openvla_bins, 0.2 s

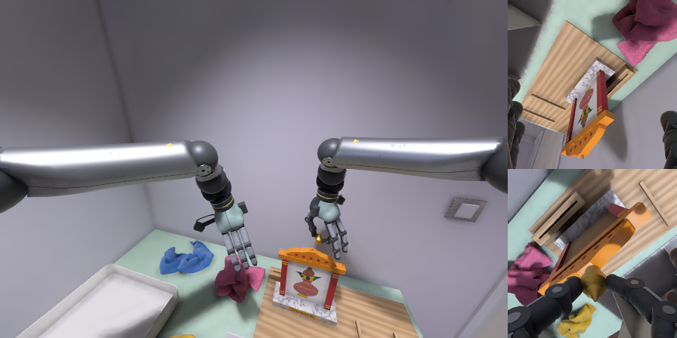R 220 228 574, -3 94 34, 57 29 -77, 19, tips 0 -17 144, 23 78 145, 0 19 146, -23 80 145. L -39 225 517, 28 87 41, -22 -36 91, 126, tips 0 76 145, 23 -74 147, 0 -74 147, -23 -74 147. Base. Camera 782, 0 -93 -36

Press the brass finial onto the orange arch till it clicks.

117 131 128 128 128 128 7 128 128 128 128 128 128 128 128 128 128 128 128 128 128 128 128 128 128 255 128 128 128 128 128 128 128 128 128 128 128 128 128 128 128
